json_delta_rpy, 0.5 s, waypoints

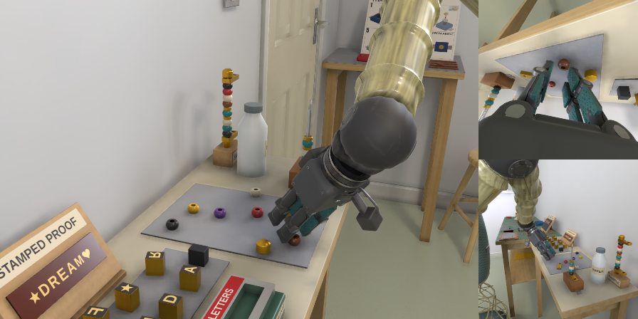R 556 -130 36, 54 -31 -78, 50 87 0, 29. Camera 327 518 399, 41 -83 -36, -89 -45 2

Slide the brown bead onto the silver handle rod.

{"arm": {"position": {"x": -0.1, "y": 0.5, "z": -5.5}, "rotation": {"roll": 0.2, "pitch": -0.1, "yaw": 0.3}, "grip": 0.10}}
